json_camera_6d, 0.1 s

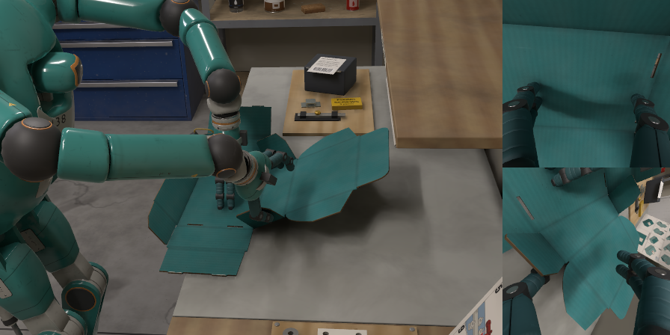R 48 45 1368, 42 28 87, 30 -94 15, 90, tips 0 -55 146, 12 53 147, -12 53 147. L -43 39 1548, 6 87 48, 15 -49 86, 126, tips 0 76 145, 12 -75 146, -12 -75 146. Base. Camera 1602, -6 -87 -49
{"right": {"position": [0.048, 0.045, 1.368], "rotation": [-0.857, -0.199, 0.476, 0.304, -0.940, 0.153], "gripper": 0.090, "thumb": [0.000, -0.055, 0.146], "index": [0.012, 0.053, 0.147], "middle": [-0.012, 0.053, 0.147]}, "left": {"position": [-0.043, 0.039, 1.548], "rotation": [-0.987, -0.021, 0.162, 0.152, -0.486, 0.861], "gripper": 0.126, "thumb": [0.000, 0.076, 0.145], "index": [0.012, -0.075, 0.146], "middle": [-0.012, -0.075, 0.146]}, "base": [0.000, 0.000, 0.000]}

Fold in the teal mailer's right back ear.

{"right": {"position": [0.048, 0.025, 1.382], "rotation": [-0.854, -0.210, 0.477, 0.310, -0.940, 0.140], "gripper": 0.088, "thumb": [0.000, -0.053, 0.146], "index": [0.012, 0.053, 0.147], "middle": [-0.012, 0.053, 0.147]}, "left": {"position": [-0.043, 0.051, 1.556], "rotation": [-0.987, -0.024, 0.158, 0.149, -0.489, 0.860], "gripper": 0.119, "thumb": [0.000, 0.065, 0.149], "index": [0.012, -0.072, 0.148], "middle": [-0.012, -0.072, 0.147]}, "base": [0.000, 0.000, 0.000]}
